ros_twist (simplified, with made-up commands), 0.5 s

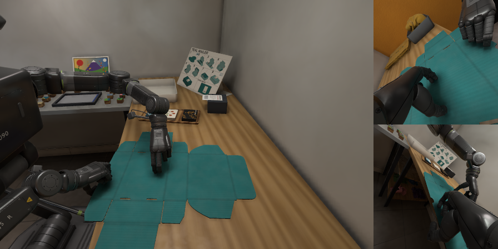R 372 -41 -9, 16 28 -95, 47 82 32, 24, tips 16 20 107, 17 74 106, 6 44 74, -10 41 66, -21 39 60. L 560 43 17, 1 -1 -100, -14 99 -1, 70, tips 16 -3 124, 24 -89 125, 6 -88 125, -10 -41 65, -21 -40 58. Base. Camera 695 -546 539, -3 86 -51, 100 3 -1

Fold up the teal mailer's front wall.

right_twist: {linear: {x: 0.049, y: 0.000, z: 0.092}, angular: {x: 0.20, y: -0.12, z: 0.00}}
right_gripper: {position: 0.025}
right_thumb: {thumb_x: 0.000, thumb_y: 0.000, thumb_z: 0.000}
right_index: {index_x: 0.000, index_y: 0.000, index_z: 0.000}
right_middle: {middle_x: 0.000, middle_y: 0.000, middle_z: 0.000}
right_ring: {ring_x: 0.000, ring_y: 0.000, ring_z: 0.000}
right_little: {little_x: 0.000, little_y: 0.000, little_z: 0.000}
left_twist: {linear: {x: 0.000, y: -0.001, z: 0.000}, angular: {x: 0.00, y: 0.00, z: 0.00}}
left_gripper: {position: 0.068}
left_thumb: {thumb_x: 0.000, thumb_y: 0.000, thumb_z: 0.000}
left_index: {index_x: 0.000, index_y: 0.000, index_z: 0.000}
left_middle: {middle_x: 0.000, middle_y: 0.000, middle_z: 0.000}
left_ring: {ring_x: 0.000, ring_y: 0.000, ring_z: 0.000}
left_little: {little_x: 0.000, little_y: 0.000, little_z: 0.000}
cmd_vel: {linear: {x: 0.000, y: 0.000}, angular: {z: 0.000}}
